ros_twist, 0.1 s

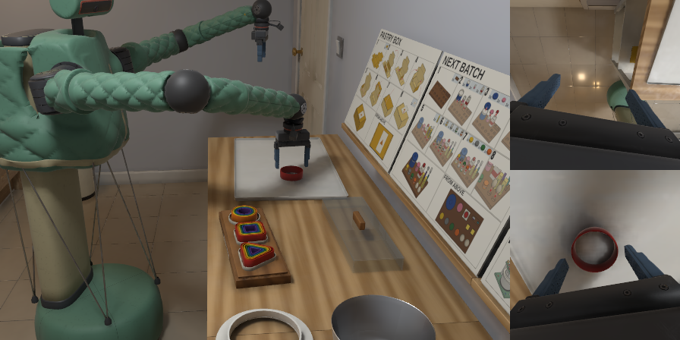R 823 -43 52, 0 -1 -100, -95 -32 0, 94. L 630 609 315, 0 0 -100, 0 -100 0, 110. Base. Camera 929 -1704 704, -13 92 -38, 99 14 0

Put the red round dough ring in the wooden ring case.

right_twist: {linear: {x: -0.001, y: -0.004, z: -0.055}, angular: {x: 0.00, y: 0.00, z: 0.00}}
right_gripper: {position: 0.094}
left_twist: {linear: {x: 0.000, y: 0.000, z: 0.000}, angular: {x: 0.00, y: 0.00, z: 0.00}}
left_gripper: {position: 0.110}
cmd_vel: {linear: {x: 0.000, y: 0.000}, angular: {z: 0.00}}
